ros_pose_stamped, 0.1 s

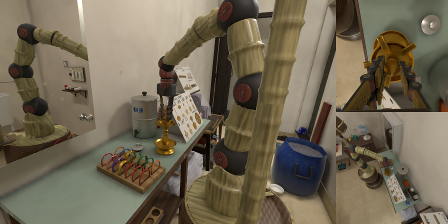R 407 -236 211, 0 -1 -100, 100 -5 0, 26. Base. Camera 8 547 501, 42 -86 -29, -89 -45 2
pose: {position: {x: 0.4073, y: -0.2356, z: 0.2111}, orientation: {x: 0.723, y: 0.691, z: -0.001, w: 0.003}}
gripper: {position: 0.0255}
base: {forward: 0.0000, left: 0.0000, turn_left: 0.000}

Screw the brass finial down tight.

pose: {position: {x: 0.4074, y: -0.2357, z: 0.2116}, orientation: {x: 0.868, y: 0.496, z: 0.004, w: 0.004}}
gripper: {position: 0.0168}
